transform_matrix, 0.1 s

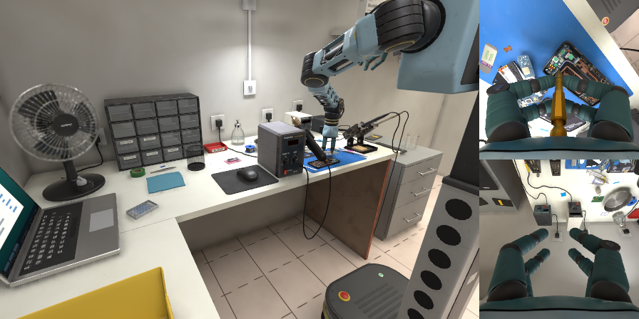R 476 -218 1172, 57 0 -82, 0 100 0, 30, tips 18 -23 131, 19 23 131, -19 23 131, -19 -23 131. L 446 -4 793, 0 0 -100, -67 74 0, 5, tips 19 10 109, 19 -11 109, -19 -6 108, -19 6 108. Base. Camera -335 847 1214, 83 -41 -39, -45 -89 -2
right matrix: -0.823 -0.001 0.568 0.476 0.001 1.000 0.004 -0.218 -0.568 0.004 -0.823 1.172; gripper: 0.030; thumb: 0.018 -0.023 0.131; index: 0.019 0.023 0.131; middle: -0.019 0.023 0.131; ring: -0.019 -0.023 0.131
left matrix: -0.741 -0.671 0.001 0.446 -0.671 0.741 -0.002 -0.004 0.001 -0.002 -1.000 0.793; gripper: 0.005; thumb: 0.019 0.010 0.109; index: 0.019 -0.011 0.109; middle: -0.019 -0.006 0.108; ring: -0.019 0.006 0.108
base: 0.000 0.000 0.000

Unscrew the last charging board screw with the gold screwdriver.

right matrix: -0.823 -0.001 0.567 0.476 0.001 1.000 0.003 -0.218 -0.567 0.003 -0.823 1.172; middle: -0.019 0.024 0.131; ring: -0.019 -0.024 0.131
left matrix: -0.741 -0.672 0.001 0.443 -0.672 0.741 -0.002 -0.005 0.001 -0.002 -1.000 0.791; gripper: 0.000; thumb: 0.019 0.007 0.107; index: 0.019 -0.006 0.105; middle: -0.019 -0.003 0.106; ring: -0.019 0.003 0.106
